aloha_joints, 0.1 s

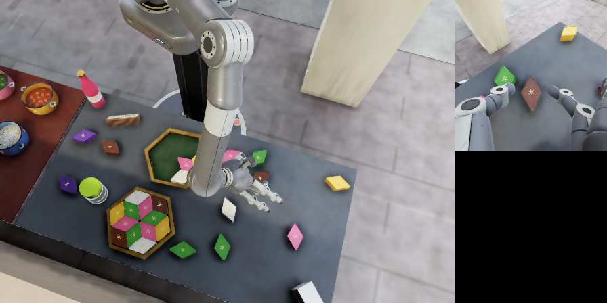R joints -72 77 -26 87 -70 -85 135, 222 528 893, -65 31 -70, 44 90 0, 60, tips 0 -43 176, 30 124 157, 0 41 178, -30 124 157. Torso joints 971. Camera 628 681 2034, -33 -23 -92, -60 80 2
[-1.259, 1.336, -0.456, 1.519, -1.223, -1.490, 2.350, 0.40, 0.000, -0.043, 0.176, 0.030, 0.124, 0.157, 0.000, 0.041, 0.178, -0.030, 0.124, 0.157, 0.971]

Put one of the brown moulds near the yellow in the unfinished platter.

[-1.259, 1.377, -0.451, 1.442, -1.258, -1.507, 2.368, 0.40, 0.000, -0.043, 0.176, 0.030, 0.124, 0.157, 0.000, 0.041, 0.178, -0.030, 0.124, 0.157, 0.971]
